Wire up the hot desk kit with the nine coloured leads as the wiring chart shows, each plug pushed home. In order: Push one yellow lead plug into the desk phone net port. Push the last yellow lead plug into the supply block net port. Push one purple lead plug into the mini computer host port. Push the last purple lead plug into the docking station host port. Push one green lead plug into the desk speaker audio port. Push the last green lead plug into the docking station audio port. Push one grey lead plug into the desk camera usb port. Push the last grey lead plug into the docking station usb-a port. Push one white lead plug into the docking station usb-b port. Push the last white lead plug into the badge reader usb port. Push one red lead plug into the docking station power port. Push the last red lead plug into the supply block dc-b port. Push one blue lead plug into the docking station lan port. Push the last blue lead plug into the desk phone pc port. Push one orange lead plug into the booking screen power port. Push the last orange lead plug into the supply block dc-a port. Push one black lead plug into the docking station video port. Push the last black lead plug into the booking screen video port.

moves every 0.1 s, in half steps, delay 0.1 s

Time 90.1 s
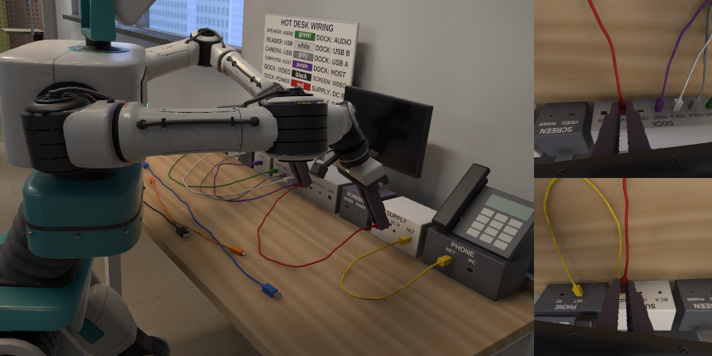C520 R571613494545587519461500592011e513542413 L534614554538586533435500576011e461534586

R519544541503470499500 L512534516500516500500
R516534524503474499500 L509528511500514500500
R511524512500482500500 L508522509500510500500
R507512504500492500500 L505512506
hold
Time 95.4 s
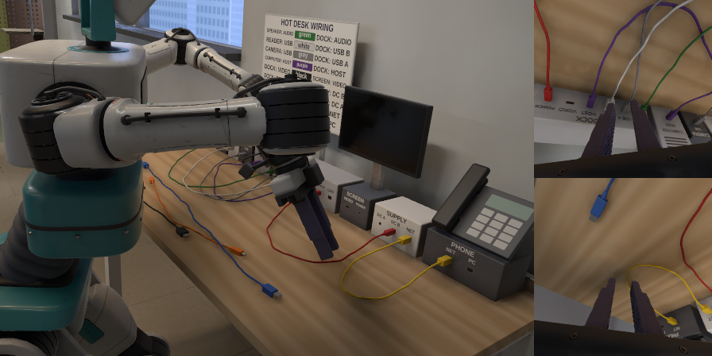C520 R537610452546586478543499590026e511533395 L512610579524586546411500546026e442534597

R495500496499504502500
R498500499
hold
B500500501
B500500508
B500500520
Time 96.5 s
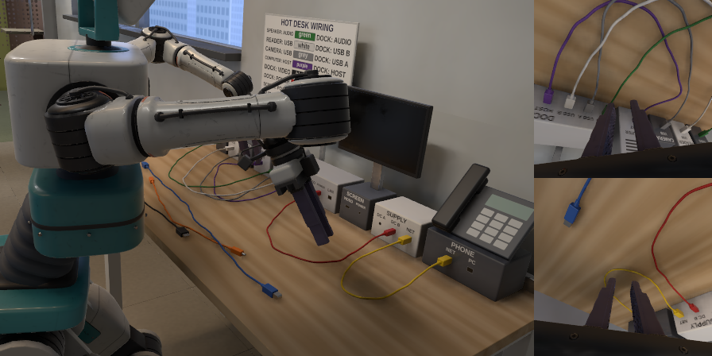C520 R536610477549586487526500596026e522534416 L487610597514586550404500528026e415535600

B500500572
B500500570
B500500565
B500500557
B500500547
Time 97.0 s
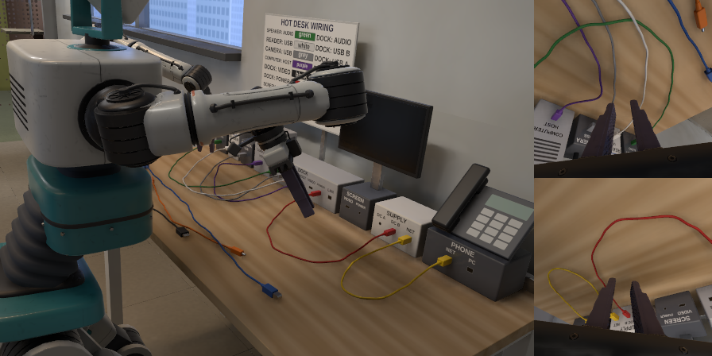C520 R529610509551586499501500600026e531534446 L451610612502586551400500503026e380535597

B500500535
B500500521
R501500498 L503500499
hold
L503500499
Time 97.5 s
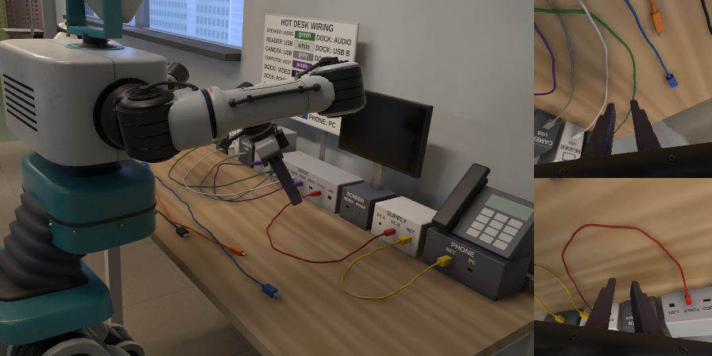C520 R525610516551586503494500600026e532534454 L441610614498586552400500496026e371534594

hold
R500500500
hold
hold
R495502482500510500500 L482504505500492500500
R492504460500522500500 L460506508500484500500
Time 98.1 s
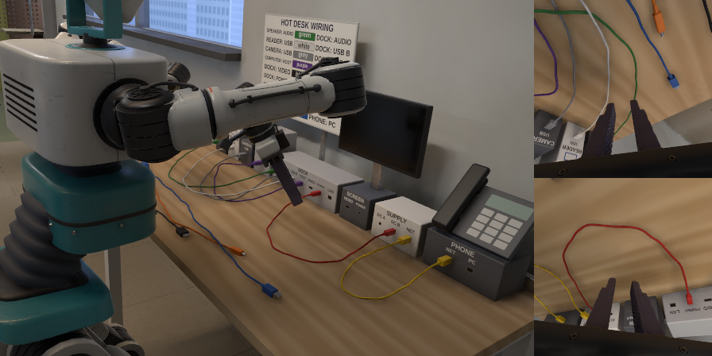C520 R525610516551586503495500600026e532534454 L441610614497586552400500495026e371535594

R485504439500530500500 L438506512498478499500
R482504421500536500500 L424504516498472499500
R480502410500540500500e502478480 L417504518500470500500
R478502401497542501500e501468475 L419508519500470500500
R477500399497540501500e504468466 L430520516497470501500
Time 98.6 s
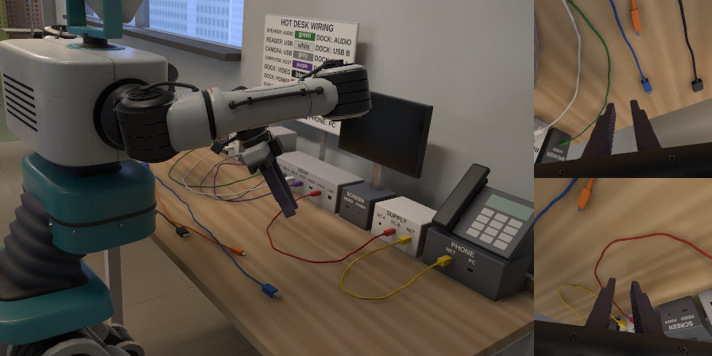C520 R520611493548586485530499595026e534531448 L420612619484586548405501468026e357539591

R478502397499540502500e504478461 L448528511497470501500
R479502397499542502500 L469528507500476500500
R479504397497542501500 L484524504500484500500
R478510403498540499500 L493514502500492500500
R480514410498540499500
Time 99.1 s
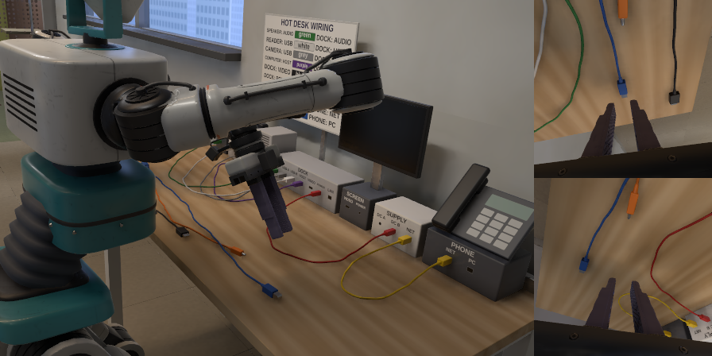C520 R514612468540587470561500579026e536530435 L411618621476587543413500451026e355541591

R484520424499540502500
R487524441499538502500
R491522462497530501500
R496518480498522499500
R499512491
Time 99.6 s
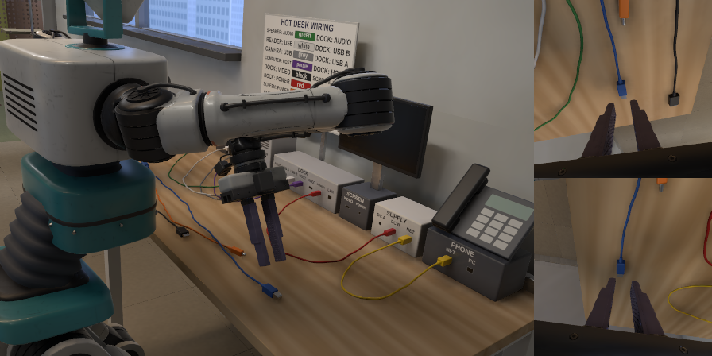C520 R510618452527587458584500555026e537535425 L411619621476587543413500451026e355541591

R499504497
R500500500500500500500
hold
hold
hold
R500508500500490500500 L501518496500496500500
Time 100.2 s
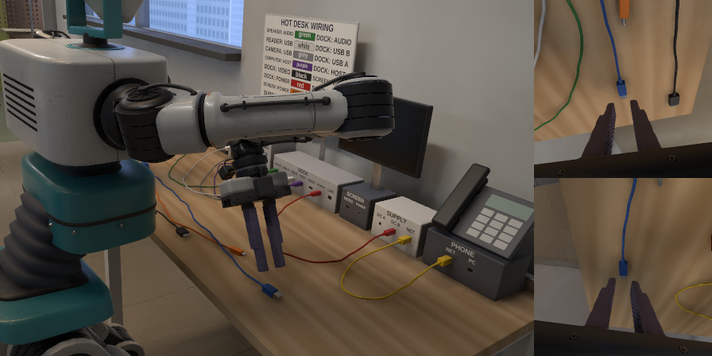C520 R510619451527586457585500553026e537535425 L411619621476587543413500451026e355541591

R499516497500480500500e503502505 L502536494
R499520496500478500500e503504505 L501542498500498500500
R499522496500480500500e503508505 L498538499
R499530497500486500500e504514508 L500528500
R500534500 L500518500
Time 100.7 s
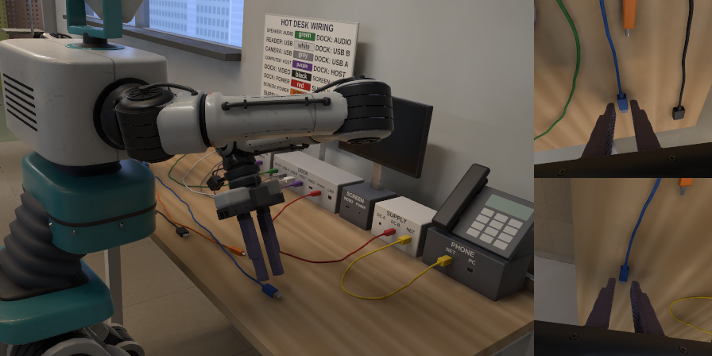C520 R510626450534586462575500567026e538538427 L411629620475587543414500449026e358543592

R500528500 L500510500500500500500
R500520500 L500506500
R500512500
R500506500
L500500500
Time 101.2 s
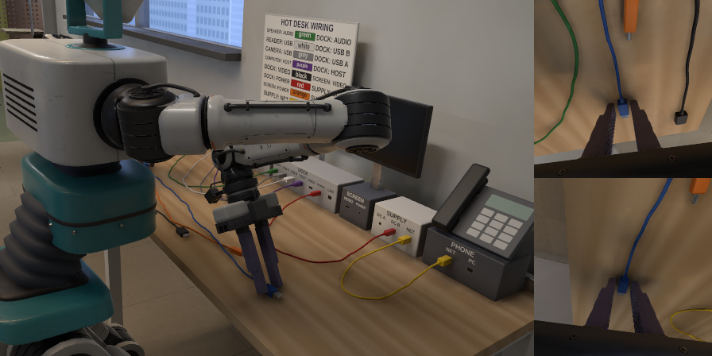C520 R510630450534586462575500567026e538541429 L412630620474587543414500449026e359543593

hold
R500500500500500500474 L500500500500500500474
hold
hold
hold
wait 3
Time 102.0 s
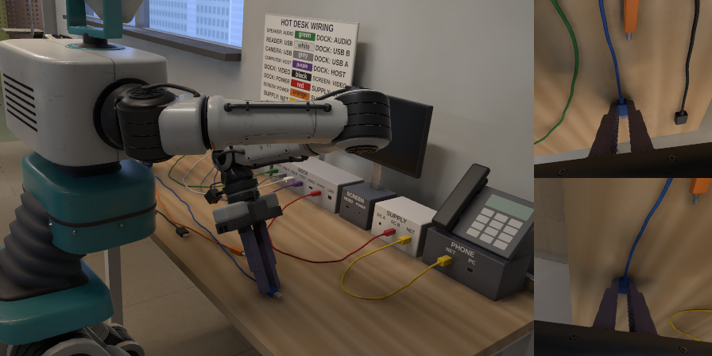C520 R510630450534586462575500567015e538541429 L412630620475587543414500449015e359544593

hold
R506482506500498500500 L508482500500502500500
R516466515500496500500 L521464500500504500500e506484502
R526454518500488500500 L537452495500512500500e518478503
R535450521500480500500 L554446487500522500500e526476504
R544450520500474500500 L571442474500526500500
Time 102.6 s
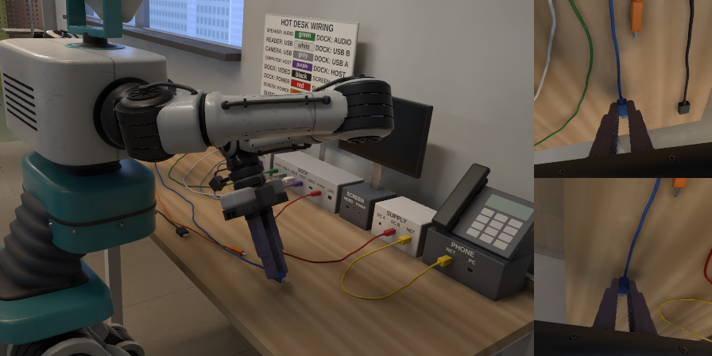C520 R517619454537587467566500575015e537534424 L421618618480587546408500460015e362539593

R549450517500472500500 L585442461500528500500
R555456513500472500500 L592452453499528502500
R559462512501474498500 L596460448500530500500
R562466511499472497500e486486443 L594468445500530500500e577470503
R563468507498472499500 L594474441500528500500e578472497
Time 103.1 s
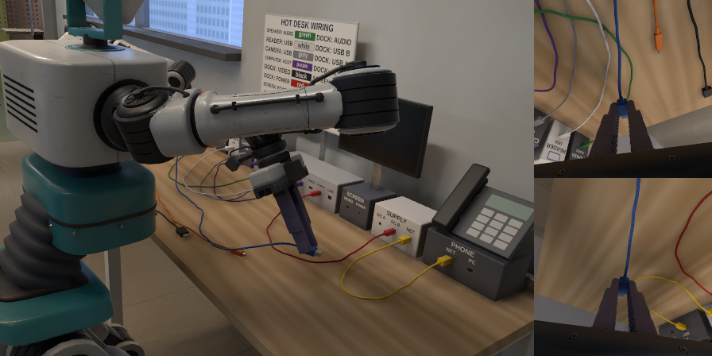C520 R531609457544587477547500588015e534529409 L444607606491586550401500484015e380532594

R566474504500472500500 L596478440498528499500e580480493
R568480502501472498500 L597484438498530499500e579486489
R568484502501472498500 L595488437501530498500e578488484
R569486500500472500500 L595492437501530498500e577490480
R570492498500472500500 L597496438498528499500e577492476
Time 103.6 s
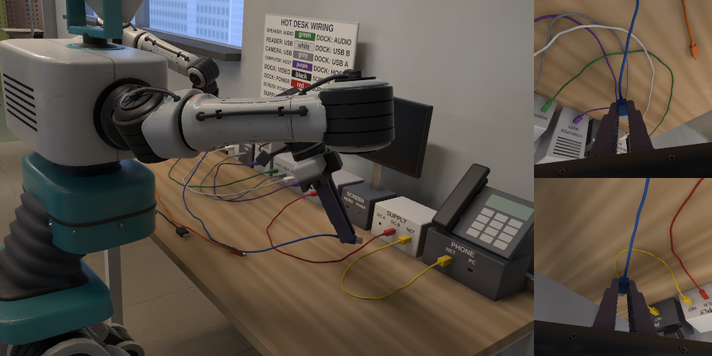C520 R552603458548587490519500598015e528533392 L473603587507587550401499514015e403528590

R570496498501472498500 L595498437498528499500e576498471
R570500498501472498500 L595500435499530497500e570502469
R570502498501470498500 L595504437501530498500e569504465
R570506497501470498500 L595510437501530498500e568508462
R570512497501472498500 L595512437501530498500e565510459
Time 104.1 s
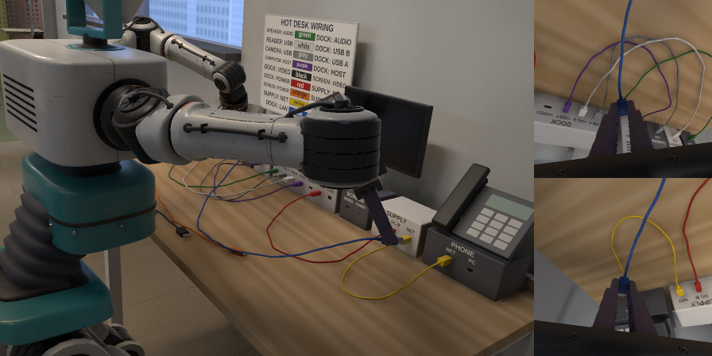C520 R571604457550587504492500600015e523539381 L499604569520587546409499541015e424528581

R568516498499472497500 L596514440499530497500
R567520500498472499500 L596520440498530499500
R565524501500472500500 L597526444500530500500
R565528501503472499500 L596532448501530498500e553526450
R562534502501472498500 L588536454499530497500
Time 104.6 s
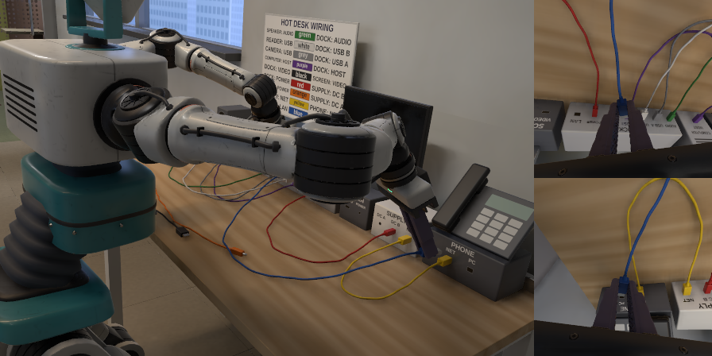C520 R588610457547587516468500595015e522542380 L523610554530587539422499562015e441535567

R557538505500472500500 L578538464499528497500
R550540509500472500500 L563540478501528498500
R541540509501472498500 L550538488501528498500
R529532509501478498500 L533530495501524498500
R517522507500486500500 L521520500501516498500
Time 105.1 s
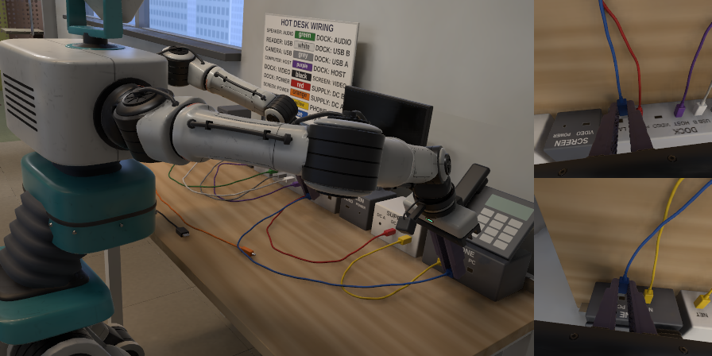C520 R601621459542586528445500583015e525542385 L540621547540587529441499581015e447544560

R507510504 L510510501501508498500
R501502503500498500500
hold
hold
R510500509 L512500508
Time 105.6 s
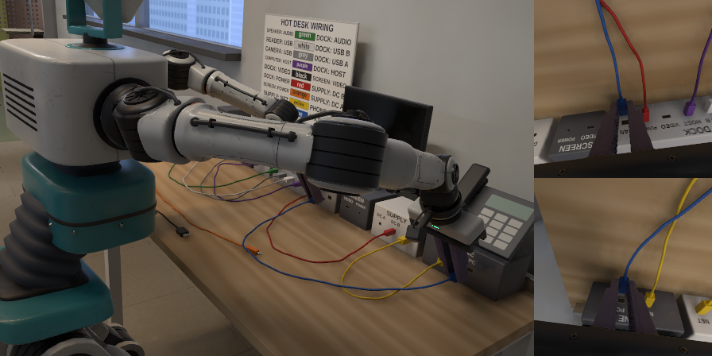C520 R602621459541586528443500582015e526542386 L541621548541587529443500582015e447545560

R517500518 L523500513
R516502515 L519502512
R510500507 L512500508
R508498507 L509498505
R510500507 L508500507
